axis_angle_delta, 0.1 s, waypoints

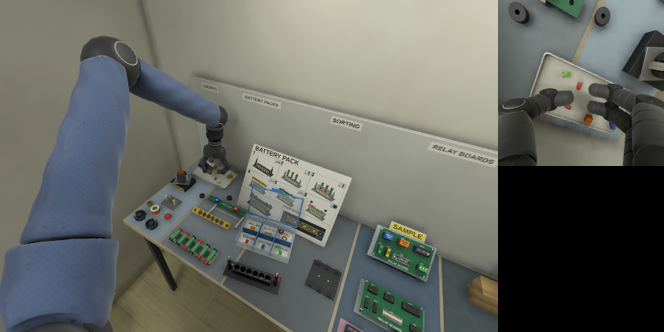R 589 -883 56, 7 5 -100, 81 59 9, 21, tips 0 -22 159, 15 20 161, -15 21 160. Base. Camera -146 -382 845, 53 -54 -65, -71 -70 1

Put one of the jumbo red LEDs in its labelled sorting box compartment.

position: 0.0 0.0 -1.0; rotation: 0.99 -0.12 -0.12 0.1; gripper: 2.0; thumb: 0.0 0.1 -0.1; index: 0.0 -0.1 -0.1; middle: 0.0 -0.1 -0.1
base: 0.0 0.0 0.0
